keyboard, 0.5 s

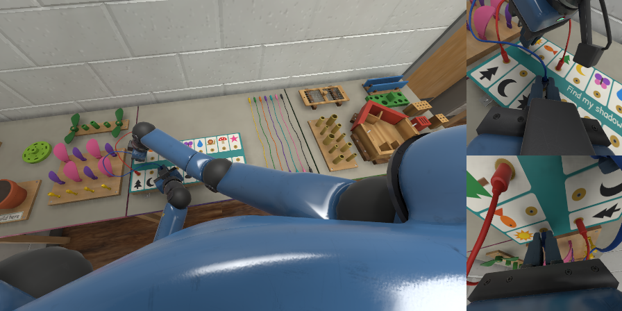R -419 697 350, -50 87 1, -1 0 -100, 11. L -303 695 290, -55 50 67, 77 0 63, 11. Base. Camera 769, 0 89 46, 100 0 0

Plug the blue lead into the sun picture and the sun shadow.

R> f11 l1 x11 L> a1 f10 s1 x11
